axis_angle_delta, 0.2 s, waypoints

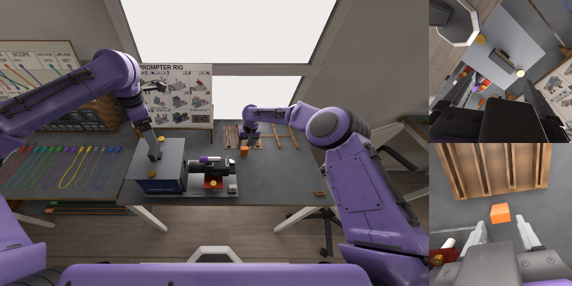R 621 -161 889, 0 0 -100, 4 -100 0, 58. L 479 221 1144, 0 0 -100, 86 51 0, 91. Base. Head 0 52. Camera 126 0 1530, 62 0 -78, 0 -100 0

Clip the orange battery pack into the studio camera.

right position: 0.0 0.0 0.0; rotation: -0.19 -0.88 0.43 0.2
left position: 0.0 0.0 0.0
base: 0.0 0.0 0.0
